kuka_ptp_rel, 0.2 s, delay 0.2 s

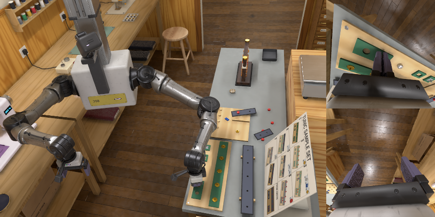R joints 98 21 -87 83 97 -97 62, 576 -71 237, 0 0 -100, 0 -100 0, 94. L joints 60 59 -62 85 75 -91 -63, 549 440 42, 0 0 -100, -100 -7 0, 3. Torso joints 237. Base. Camera 1348 426 1243, -74 -8 -66, 1 99 -12

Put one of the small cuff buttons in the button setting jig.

L: PTP_REL {A1 -0.42, A2 -0.13, A3 -0.09, A4 -0.27, A5 -0.22, A6 0.51, A7 -0.13}
L: GRIP(0.0)
